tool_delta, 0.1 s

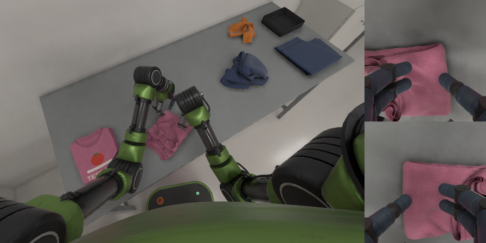R 14 696 344, -17 98 -12, -39 -17 -90, 33, tips 0 -26 146, 12 25 146, -12 25 147. L -77 695 406, -4 98 -19, 75 16 64, 33, tips 0 26 145, 12 -25 146, -12 -24 146. Base. Camera 772, 0 90 44, 100 0 0

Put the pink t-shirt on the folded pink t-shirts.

R502496510500500500499t500500500i500500500m500501500 L502504510500500500499t500501500i500500500m500501500 B500500500
